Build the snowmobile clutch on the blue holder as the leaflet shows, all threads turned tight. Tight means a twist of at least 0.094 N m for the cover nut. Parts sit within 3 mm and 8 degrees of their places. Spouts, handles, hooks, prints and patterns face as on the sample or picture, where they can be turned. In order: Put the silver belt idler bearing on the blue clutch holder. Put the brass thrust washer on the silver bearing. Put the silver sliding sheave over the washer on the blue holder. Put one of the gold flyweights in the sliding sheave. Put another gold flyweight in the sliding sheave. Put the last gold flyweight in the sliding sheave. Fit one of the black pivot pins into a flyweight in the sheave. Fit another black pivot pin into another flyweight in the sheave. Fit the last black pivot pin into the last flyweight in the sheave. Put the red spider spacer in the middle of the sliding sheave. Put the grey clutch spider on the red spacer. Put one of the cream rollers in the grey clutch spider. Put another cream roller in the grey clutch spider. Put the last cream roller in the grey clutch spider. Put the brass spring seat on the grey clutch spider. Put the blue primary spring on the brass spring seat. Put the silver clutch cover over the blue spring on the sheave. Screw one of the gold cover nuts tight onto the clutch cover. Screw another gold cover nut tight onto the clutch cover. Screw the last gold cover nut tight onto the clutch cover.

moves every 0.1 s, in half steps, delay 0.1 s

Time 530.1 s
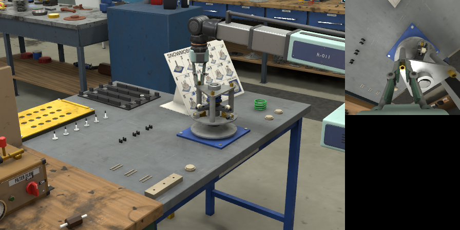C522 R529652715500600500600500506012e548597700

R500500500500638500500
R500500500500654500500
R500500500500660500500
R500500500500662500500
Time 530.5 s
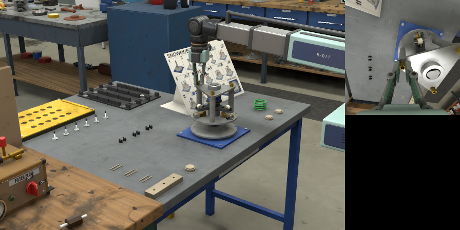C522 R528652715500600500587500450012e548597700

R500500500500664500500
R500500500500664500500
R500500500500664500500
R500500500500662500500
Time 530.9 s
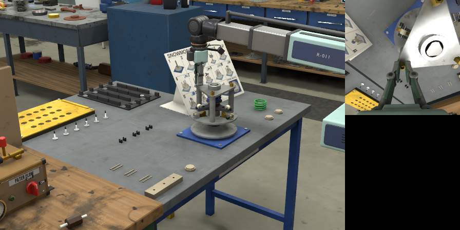C522 R528652715500600500518500402012e548597700

R502500499500662500500
R502500499500662500500
R502500499500662500500
R502500499500664500500
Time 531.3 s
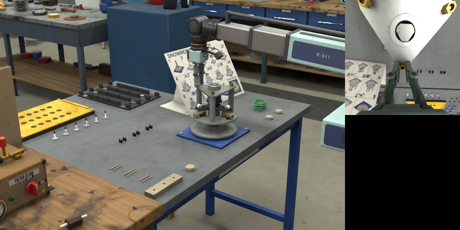C522 R528652716500600500436500423012e548597700

R502502499500664500500
R502502499500664500500
R500502500500662500500
R499502498500662500500
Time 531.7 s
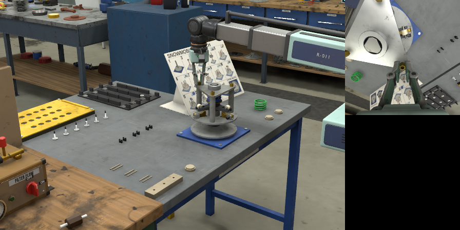C522 R529652716500600500400500500012e548597700

R499502498500662500500
R499502498500662500500
R500502500500662500500
R500502500500662500500
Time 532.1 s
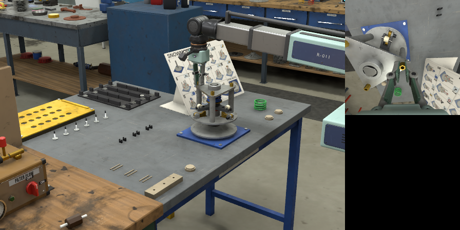C522 R529652716501600500436500576012e548597700

R500502500501664502500
R499502498501656502500
R499500498500616500500
hold
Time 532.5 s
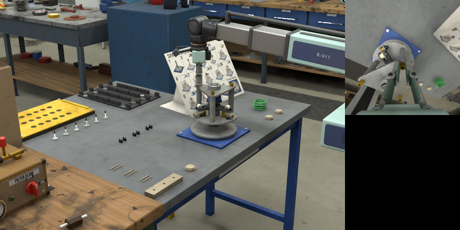C522 R529652715500600500517500599012e548597700

hold
R500500500
R500500500500502500500
hold
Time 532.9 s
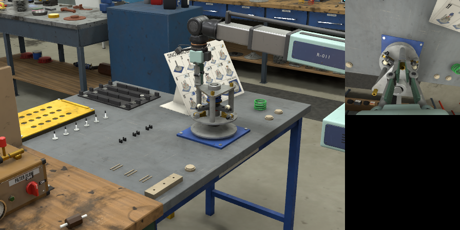C522 R529652715500600500544500590012e548597700

R500500500500500500510
R500500500500500500508
hold
hold
R500500500500492500500
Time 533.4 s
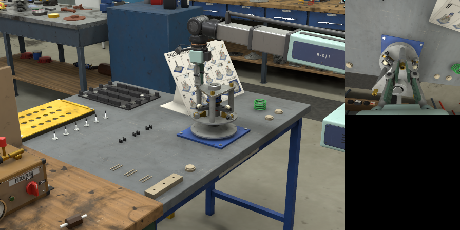C522 R529652715500600500544500590020e548597700

R500500500500452500500
R500500500500404500500
R500500500500366500500
R500500500500346500500
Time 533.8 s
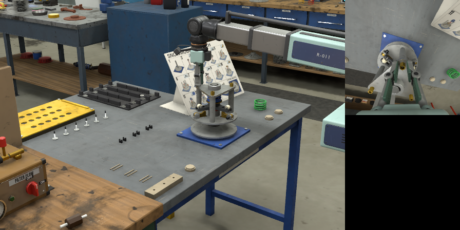C522 R529652715500600500527500596020e548597700

R500500500500340500500
R500500500500338500500
R500500500500338500500
R500500500500338500500
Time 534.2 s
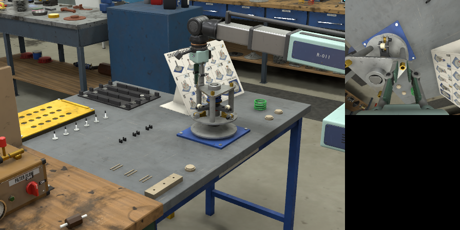C522 R529652715500600500447500585020e548597700

R500500500500338500500
R500500500500338500500
R500500500500338500500
R500500500500338500500
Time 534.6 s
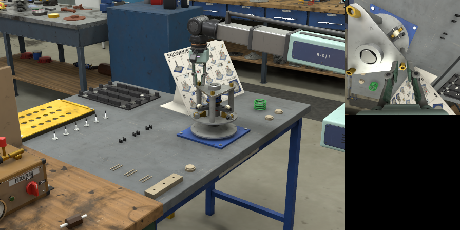C522 R529652715500600500401500514020e548597700

R500500500500336500500
R500500500500336500500
R500500500500336500500
R500500500500338500500
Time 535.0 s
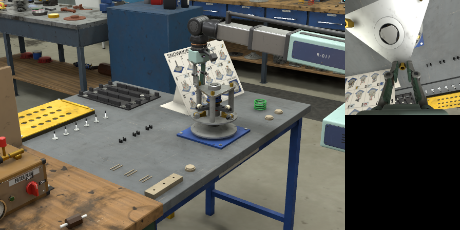C522 R529652715500600500426500433020e548597700

R500500500500338500500
R500500500500338500500
R500500500500338500500
R500500500500338500500
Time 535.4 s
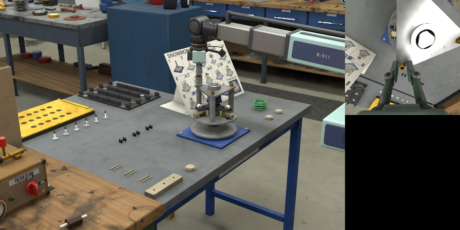C522 R529652715500600500504500400020e548597700

R500500500500338500500
R500500500501338502500
R500500500501336502500
R500500500501344502500
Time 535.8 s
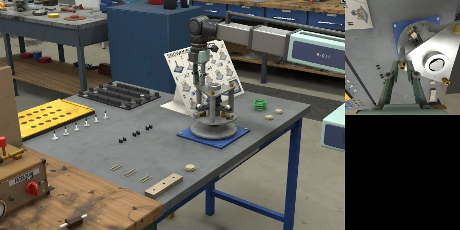C522 R529652715500600499579500438020e548597700

R500500500502386499500
R500500500502434499500
hold
hold
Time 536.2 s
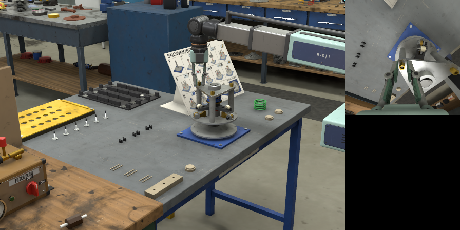C522 R529652715500600500600500502020e548597700

hold
hold
R500500500500500500480
hold
hold
